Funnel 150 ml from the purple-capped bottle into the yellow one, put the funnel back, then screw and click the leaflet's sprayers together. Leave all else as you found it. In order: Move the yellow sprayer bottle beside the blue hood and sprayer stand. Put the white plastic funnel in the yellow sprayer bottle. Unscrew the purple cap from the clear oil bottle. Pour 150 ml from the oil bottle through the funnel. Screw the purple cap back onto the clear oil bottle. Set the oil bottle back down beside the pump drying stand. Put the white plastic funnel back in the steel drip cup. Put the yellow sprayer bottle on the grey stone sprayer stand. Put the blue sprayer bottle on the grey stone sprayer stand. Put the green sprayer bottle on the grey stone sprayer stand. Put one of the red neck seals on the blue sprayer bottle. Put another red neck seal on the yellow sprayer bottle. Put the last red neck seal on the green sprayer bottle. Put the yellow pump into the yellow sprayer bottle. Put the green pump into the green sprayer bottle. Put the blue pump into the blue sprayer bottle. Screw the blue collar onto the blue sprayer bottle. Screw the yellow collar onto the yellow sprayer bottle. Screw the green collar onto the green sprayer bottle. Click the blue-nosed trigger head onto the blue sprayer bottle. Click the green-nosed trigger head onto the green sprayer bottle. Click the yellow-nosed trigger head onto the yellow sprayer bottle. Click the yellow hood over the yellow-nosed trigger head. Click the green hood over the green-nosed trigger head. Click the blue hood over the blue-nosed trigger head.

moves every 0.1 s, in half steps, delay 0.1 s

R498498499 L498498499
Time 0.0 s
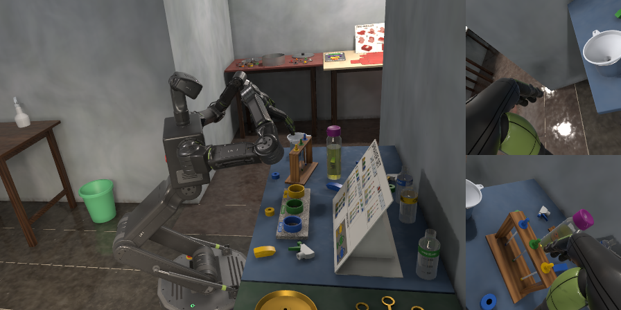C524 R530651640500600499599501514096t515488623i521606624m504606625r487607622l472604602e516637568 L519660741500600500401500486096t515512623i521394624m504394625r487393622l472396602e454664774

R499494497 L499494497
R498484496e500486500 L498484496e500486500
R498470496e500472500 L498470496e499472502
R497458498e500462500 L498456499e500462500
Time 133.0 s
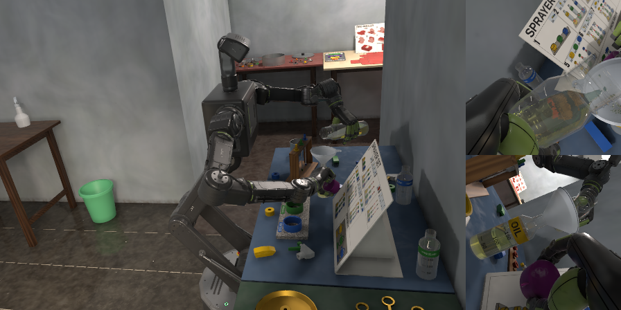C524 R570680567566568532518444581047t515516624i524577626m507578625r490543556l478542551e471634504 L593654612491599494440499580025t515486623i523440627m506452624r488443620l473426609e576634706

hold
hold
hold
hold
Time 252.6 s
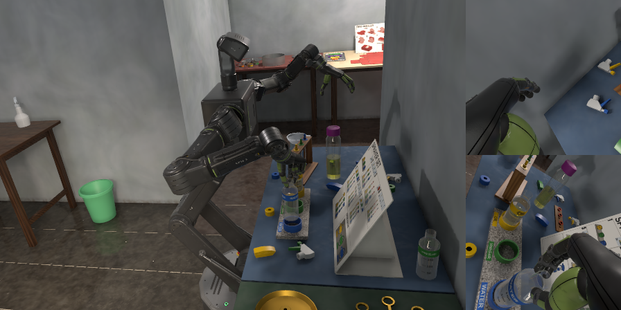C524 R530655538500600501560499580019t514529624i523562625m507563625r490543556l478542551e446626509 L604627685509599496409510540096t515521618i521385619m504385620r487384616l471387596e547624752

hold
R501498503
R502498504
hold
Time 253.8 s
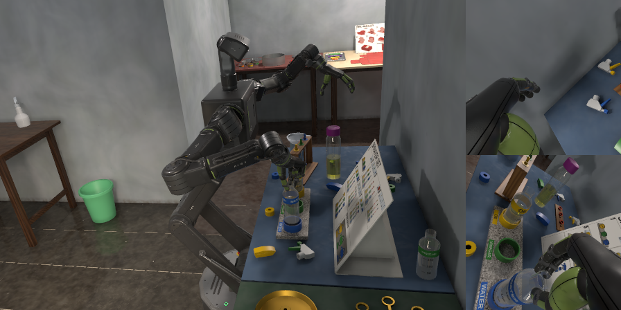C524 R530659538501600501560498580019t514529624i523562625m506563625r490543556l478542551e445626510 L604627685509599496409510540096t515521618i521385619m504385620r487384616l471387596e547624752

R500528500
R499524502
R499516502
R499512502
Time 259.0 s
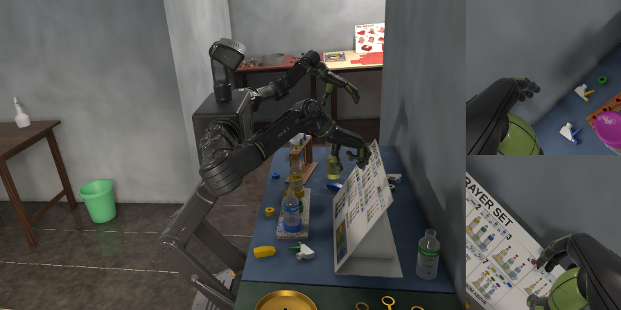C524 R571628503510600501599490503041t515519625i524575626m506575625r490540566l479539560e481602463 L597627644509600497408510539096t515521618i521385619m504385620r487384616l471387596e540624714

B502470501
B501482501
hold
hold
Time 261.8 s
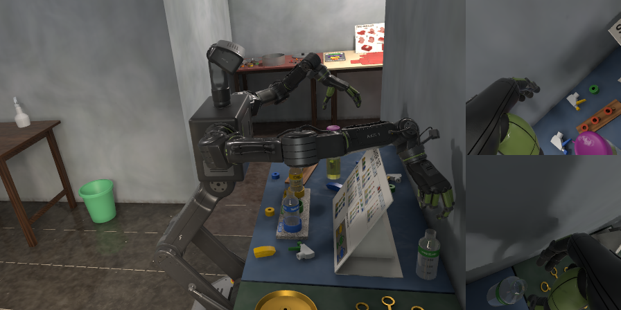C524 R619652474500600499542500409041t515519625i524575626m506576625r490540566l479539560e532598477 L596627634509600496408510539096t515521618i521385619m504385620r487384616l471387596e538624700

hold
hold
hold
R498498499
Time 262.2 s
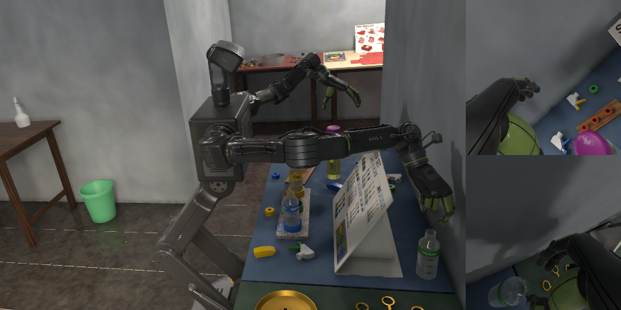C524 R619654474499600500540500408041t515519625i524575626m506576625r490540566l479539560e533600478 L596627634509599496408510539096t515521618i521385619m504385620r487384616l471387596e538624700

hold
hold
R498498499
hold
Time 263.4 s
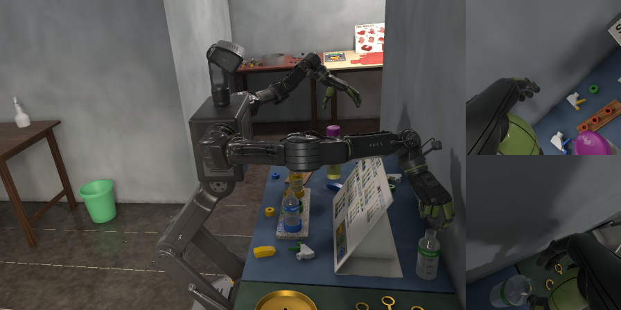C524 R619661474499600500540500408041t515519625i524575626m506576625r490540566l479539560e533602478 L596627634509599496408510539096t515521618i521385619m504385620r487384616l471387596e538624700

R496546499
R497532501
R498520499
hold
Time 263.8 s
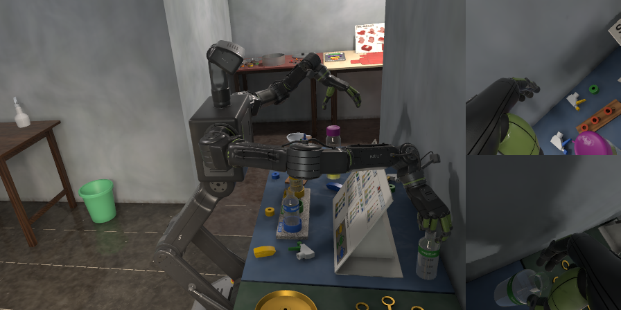C524 R619670473499600500540500408041t515519625i524575626m506576625r490540566l479539560e534607478 L596627634509599496408510539096t515521618i521385619m504385620r487384616l471387596e538624700

R497500501
hold
R496498499500502500500
hold
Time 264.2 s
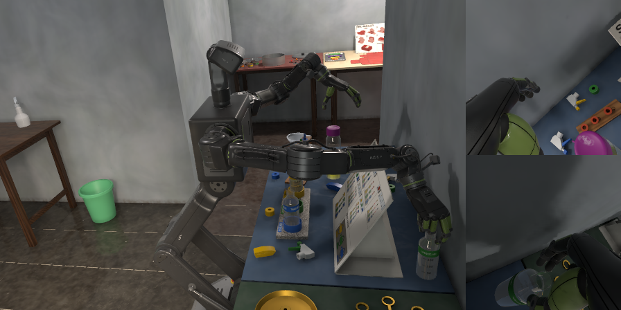C524 R619670473499600500540500408041t515519625i524575626m506576625r490540566l479539560e534608478 L596627634509599496408510539096t515521618i521385619m504385620r487384616l471387596e538624700

hold
R498498499t500507500i500493500m500494500
Rt500513500i500487500m500488500
Rt500513500i500487500m500488500
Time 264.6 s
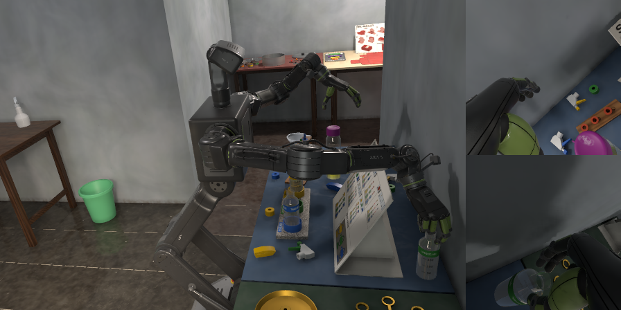C524 R619671473499600500540500408034t515522625i524571626m506572625r490540566l479539560e534608478 L596627634509599496408510539096t515521618i521385619m504385620r487384616l471387596e538624700

Rt500505500i500493500m500495500
Rt500501499i499497499
Rt501512496i498493498m500495498r500500499l500500499
Rt503523492i498489496m500490496r500500497l501500497
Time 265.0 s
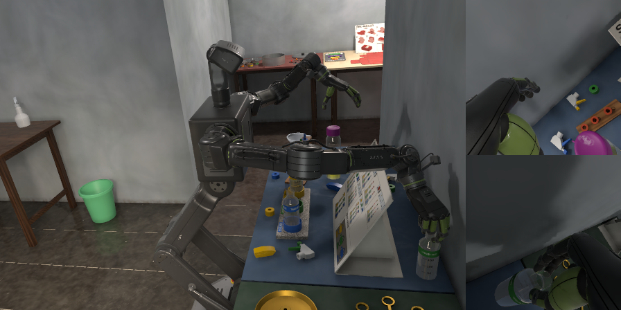C524 R619671473499600500540500408022t515527625i524563626m506565626r490540566l479539560e534608478 L596627634509599496408510539096t515521618i521385619m504385620r487384616l471387596e538624700

hold
Rt502520493i498488496r500500497l501501497
Rr500500497l501501497
R497496501t502521493m500490496
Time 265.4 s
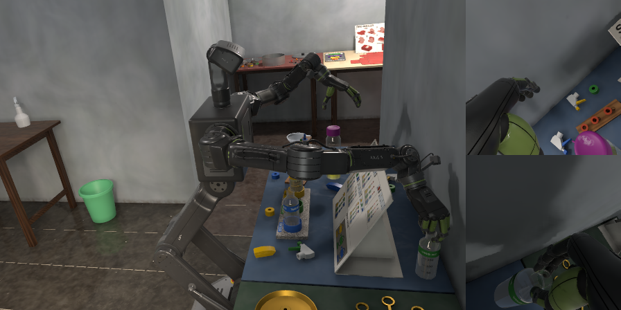C524 R619671473499600500540500408019t515530624i524563626m506564625r490540562l479539556e534608478 L596627634509599496408510539096t515521618i521385619m504385620r487384616l471387596e538624700

R497488501r500500497l500500498
R498476499i498487496l500500498
R498456499t503522493r500501497l500500498e498476503
R496436499500498500500t503523492m499489495l500501498e494466501
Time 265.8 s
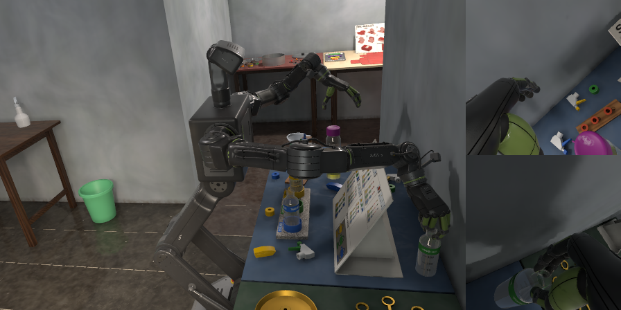C524 R619667473499600500540500408018t515530624i524563626m506564625r490540559l479540553e534607478 L596627634509599496408510539096t515521618i521385619m504385620r487384616l471387596e538624700

R493420503501494498500e489464495
R486412503501488498500t503524491i498486495r499501499l500501499e480462486
R478410507498482499500l500501499e472460481
R473410508498478499500t503525491i497486495m500489495r500501499e464458478
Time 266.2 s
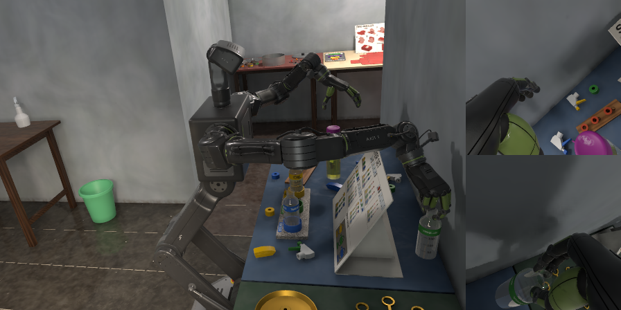C524 R617650474500600500545500411018t515530624i525562626m506564625r490541557l478541552e531599476 L596627634509599496408510539096t515521618i521385619m504385620r487384616l471387596e538624700

R469412510499474497500
R469412513499470497500t503526491i497486495m500488495r500502499
R475416515498466499500t503527490i497485495
R485420519500460500500
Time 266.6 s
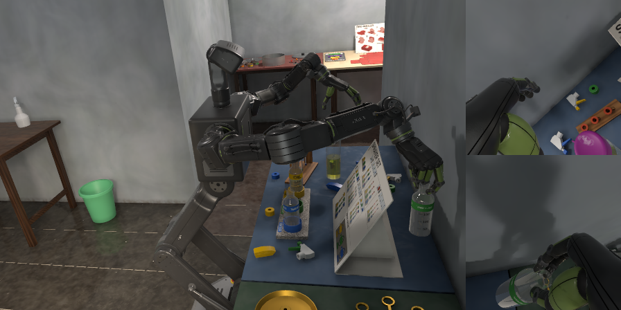C524 R612631476502600499563498422018t515530624i524562626m506564625r490543556l478541551e522591470 L596627634509599496408510539096t515521618i521385619m504385620r487384616l471387596e538624700

R498428520500454500500
R510432524500446500500
R515436525500442500500e498484506
R517436529500438500500
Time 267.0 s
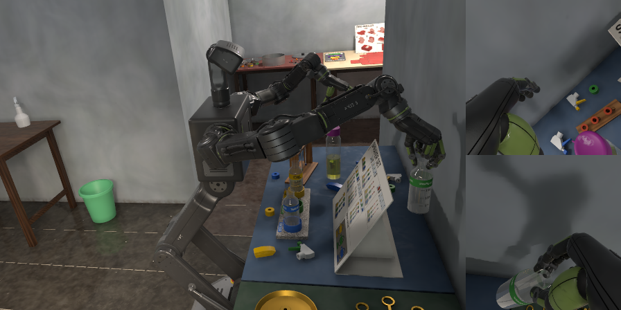C524 R612616481502600499587498450018t515530624i524563626m506564625r490543556l478541551e518587469 L596627634509599496408510539096t515521618i521385619m504385620r487384616l471387596e538624700

R517434529498438499500
R515438527498440499500
R510440531498440499500
R502448540500440500500
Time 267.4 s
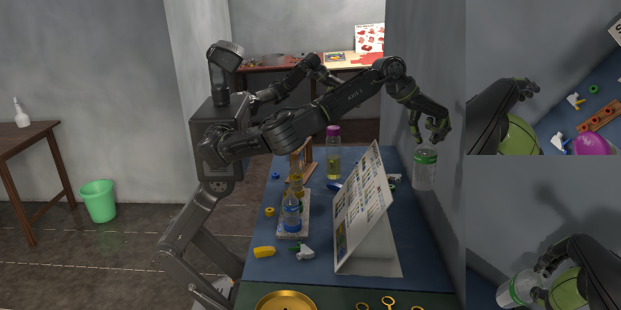C524 R616603488502600500600498493018t515530624i524563626m506564625r490543556l478541551e521584472 L596627634509599496408510539096t515521618i521385619m504385620r487384616l471387596e538624700

R479460556500440500500
R454474570498442499500e493498495
R433486583498444499500e479502481
R419494593500446500500
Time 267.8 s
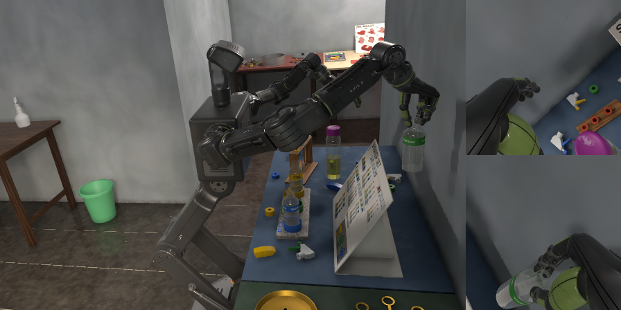C524 R611596501502600500593498537018t515530624i524563626m506564625r490543556l478541551e523583475 L596627634509600496408510539096t515521618i521385619m504385620r487384616l471387596e538624700

R414498596500446500500
R415500599499444502500
R415500599499446502500
R418500599501446503500e503502502
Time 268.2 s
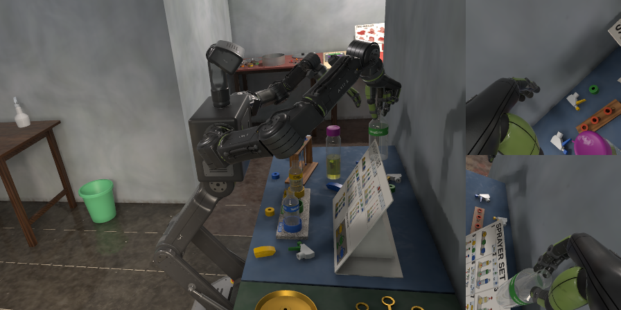C524 R593595522502600500570498571018t515530624i524563626m506564625r490543556l478541551e520585471 L596627634509599496408510539096t515521618i521385619m504385620r487384616l471387596e538624700

R416506595501446503500e508502506
R416518590499446502500e513510506
R419542575499446502500e514524500
R425564560501446503500
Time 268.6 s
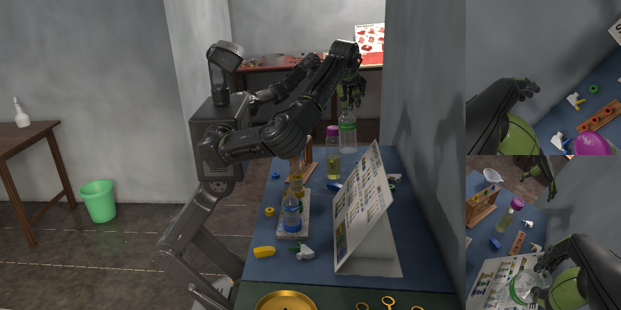C524 R575598542502600500537499593018t515530624i524563626m506564625r490543556l478541551e521586472 L596627634509599496408510539096t515521618i521385619m504385620r487384616l471387596e538624700

R428586548501448503500
R431598540500450500500
R431604537500450500500e510554492
R428602538499450502500
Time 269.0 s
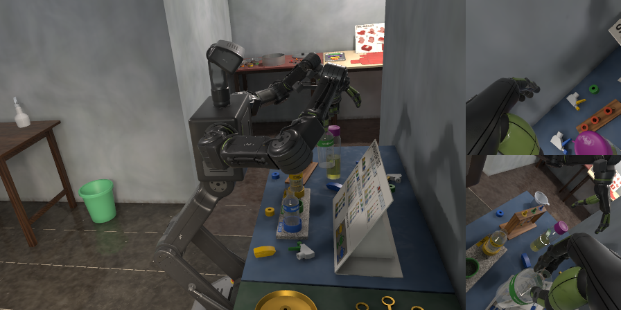C524 R560617552501600500498500600018t515530624i524563626m506564625r490543556l478541551e524596470 L596627634509600496408510539096t515521618i521385619m504385620r487384616l471387596e538624700

R428602538499450502500
R431602537499448502500
R433600537499450502500e529552522
R437594535500454500500e528548526
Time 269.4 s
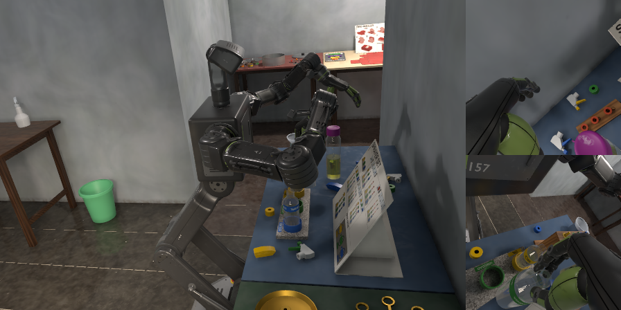C524 R545639560500600500460500592018t515530624i524563626m506564625r490543556l478541551e528608472 L596627634509599496408510539096t515521618i521385619m504385620r487384616l471387596e538624700

R447576527502462501500e521542522
R460554519502472501500
R479526510500486500500
R492508502
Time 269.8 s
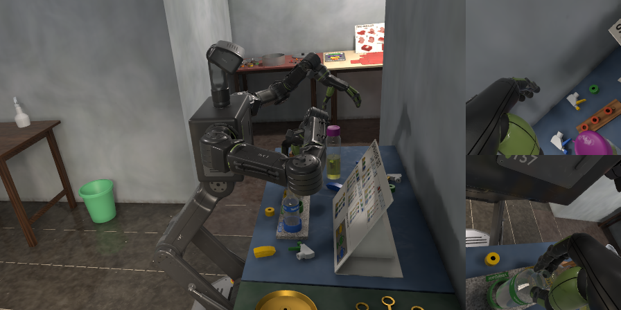C524 R535655566499600500438500579018t515530624i524563626m506564625r490543556l478541551e533617477 L596627634509599496408510539096t515521618i521385619m504385620r487384616l471387596e538624700

hold
hold
R499500497501500503500
R499506497501500506500
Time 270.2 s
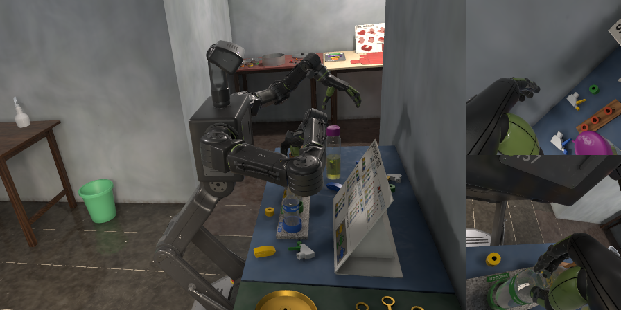C524 R535655566500600500438500579018t515530624i524563626m506564625r490543556l478541551e534618477 L596627634509599496408510539096t515521618i521385619m504385620r487384616l471387596e538624700

R499514497501500506500
R499520497
R499526497501500503500
R498530499
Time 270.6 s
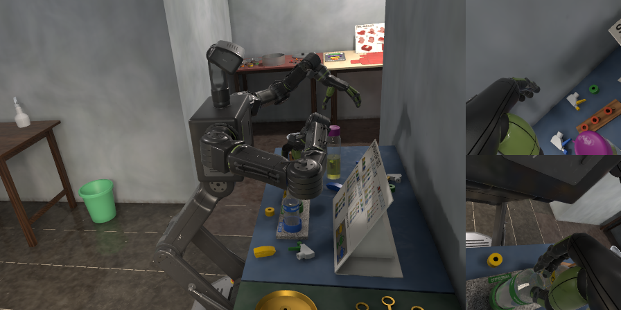C524 R535659566496600501438497578018t515530624i524563626m506564625r490543556l478541551e534620477 L596627634509599496408510539096t515521618i521385619m504385620r487384616l471387596e538624700

R498528499
R498524499
R497518498
R498510499
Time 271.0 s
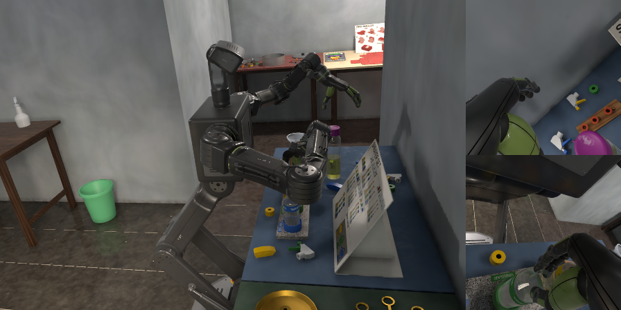C524 R535665566495600501438496578018t515530624i524563626m506564625r490543556l478541551e533624477 L596627634509599496408510539096t515521618i521385619m504385620r487384616l471387596e538624700

R498504499
hold
hold
Rt502514496i499492498m500494498
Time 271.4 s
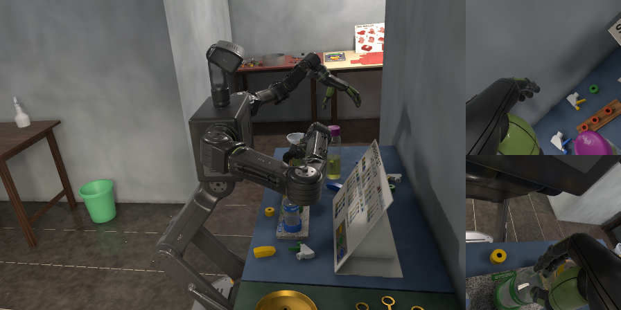C524 R535666566495600501438496578018t515530624i524563626m506564625r490543556l478541551e533625477 L596627634509599496408510539096t515521618i521385619m504385620r487384616l471387596e538624700

Rt500501500i500499500m500499500
Rt500498500i500502500m500502500
Rt500496500i499504500m500504500
Rt500492500i500510500m500509500r500499502l500499501
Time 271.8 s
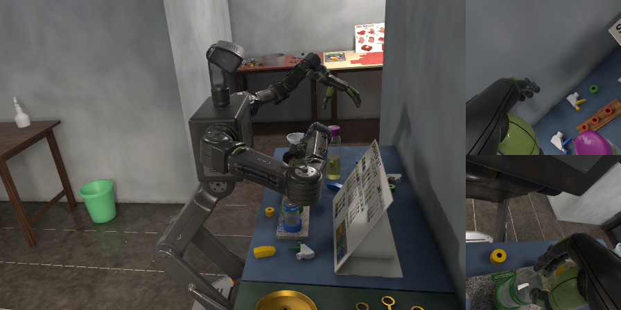C524 R535666566495600501438496578022t515528624i524565626m506565625r490543556l478541551e533625477 L596627634509599496408510539096t515521618i521385619m504385620r487384616l471387596e538624700

Ri500509499m500509500r500497503l501497503
Rt500496500i500505499m500504500r500499505l500498505
Rr500499503l500499503
R497490498i500499500r500500502l500500502
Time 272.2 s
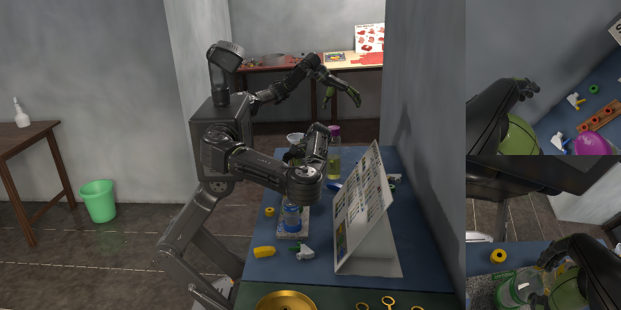C524 R535666566495600501438496578037t515521624i524573625m506574625r490541560l478539555e533625477 L596627634509599496408510539096t515521618i521385619m504385620r487384616l471387596e538624700

R497476498m500499500r500500504l501500502
R503462502501506498500e503472499
R514454507501514498500e505468503
R527452514500528500500r500500502l500500502
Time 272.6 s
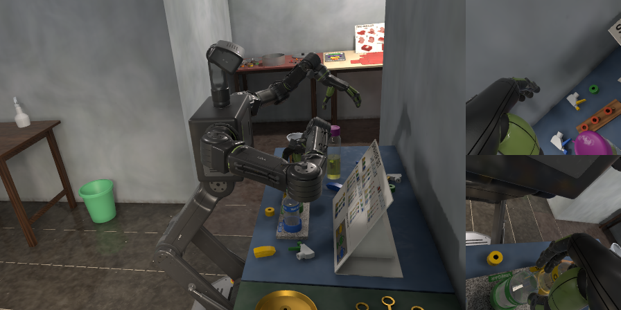C524 R536660566496600501440497580036t515521624i524572625m506572625r490541564l479539557e533622477 L596627634509599496408510539096t515521618i521385619m504385620r487384616l471387596e538624700

R543454522500542500500
R557460527498554499500r500499501l500500502
R563464531498558499500r500499501
R572468537499558497500e513462516
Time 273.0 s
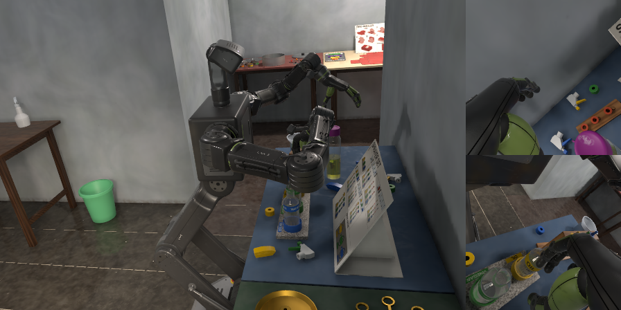C524 R546651572496600501470498595036t515521624i524572625m506572625r490541566l479539559e534616478 L596627634509599496408510539096t515521618i521385619m504385620r487384616l471387596e538624700

R581476541501558498500e518460527
R594484547501556498500
R605492552499554497500
R610498556499554497500
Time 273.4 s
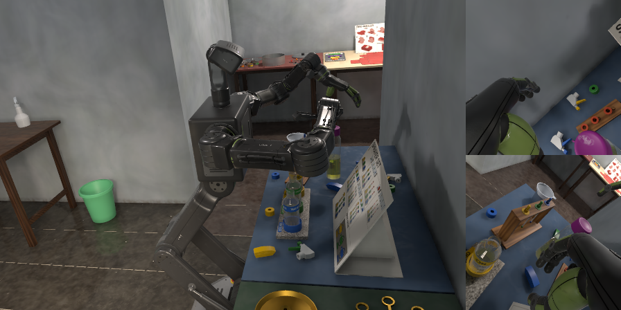C524 R566647582497600502512499599036t515521624i524572625m506572625r490540566l479539560e539608484 L596627634509599496408510539096t515521618i521385619m504385620r487384616l471387596e538624700

R610504556499554497500
R603518551499554497500e530480574
R590540545499554497500
R578566539499554494500
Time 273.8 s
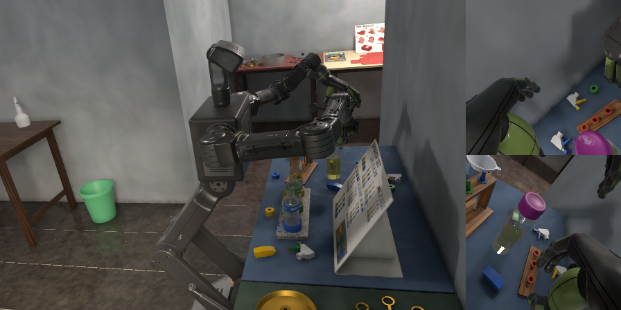C524 R589651594498600501550500586036t515521624i524572625m506572625r490540566l479539560e546603500 L596627635509599496408510539096t515521618i521385619m504385620r487384616l471387596e538624700

R565592532499554494500
R557606527499552497500
R553610525499552497500
R546596522499546497500e509580569 Le499500502
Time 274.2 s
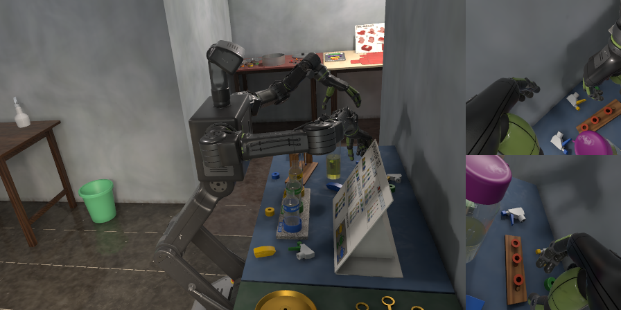C524 R603670601500600501580499560036t515521624i524572625m506572625r490540566l479539560e551608515 L596627634509599496408510539096t515521618i521385619m504385620r487384616l471387596e538624700

R535576517499536497500e504592558
R520552509499524497500e497568537
R506524502e498532520
R498506499498502499500
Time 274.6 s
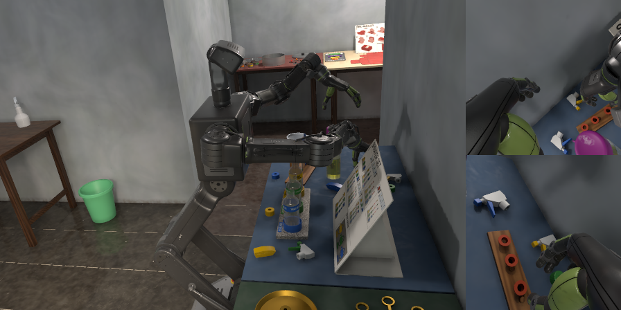C524 R610684605501600501591499540036t515521624i524572625m506572625r490540566l479539560e552623526 L596627634509599496408510539096t515521618i521385619m504385620r487384616l471387596e538624700

R497498498
hold
R497504498
R497516498
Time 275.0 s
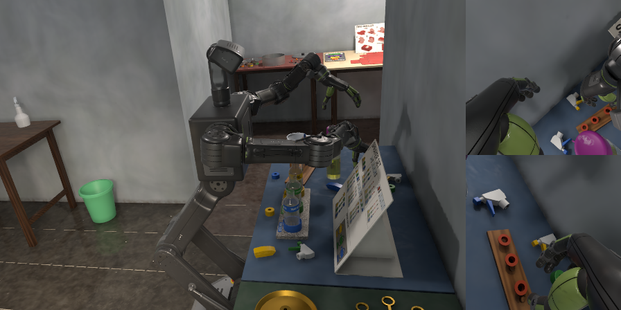C524 R610685605502600500591499540036t515521624i524572625m506572625r490540566l479539560e551624527 L596627634509599496408510539096t515521618i521385619m504385620r487384616l471387596e538624700

R497530498e494538505
R498544499e489562509
R498552496e488562511
R497550498e489542509
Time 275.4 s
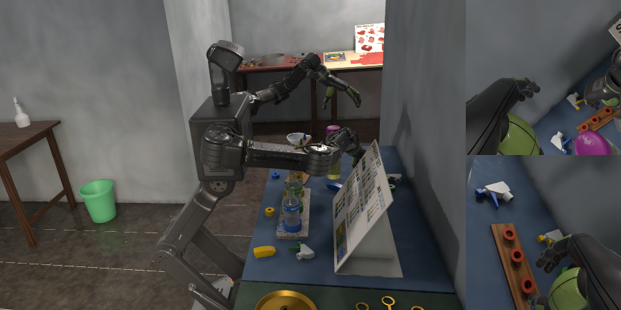C524 R610692605501600500591499540036t515521624i524572625m506572625r490540566l479539560e550632527 L596627634509599496408510539096t515521618i521385619m504385620r487384616l471387596e538624700

R498540499
R498526499
R498512499
hold
